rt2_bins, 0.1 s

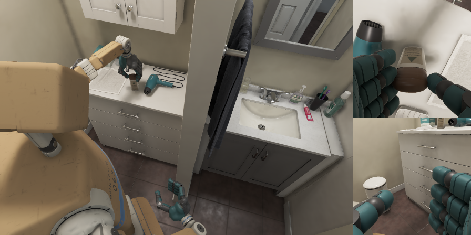R 318 2 801, -12 99 -11, 99 11 -9, 59, tips 0 -44 180, 43 41 184, 14 41 184, -14 41 184, -43 41 184. L 452 766 1002, 10 8 -99, -92 39 -6, 45, tips 0 36 179, 43 -35 183, 14 -35 183, -14 -35 183, -43 -35 183. Camera 139 -339 1916, 34 53 -78, 87 -49 5

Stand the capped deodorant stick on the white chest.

0 128 128 128 128 128 128 157 128 128 128 128 128 128 128 128 128 128 128 128 128 128 128 128 128 129 128 128 128 206 128 137 131 128 124 130 128 124 129 128 124 129 128 124 130
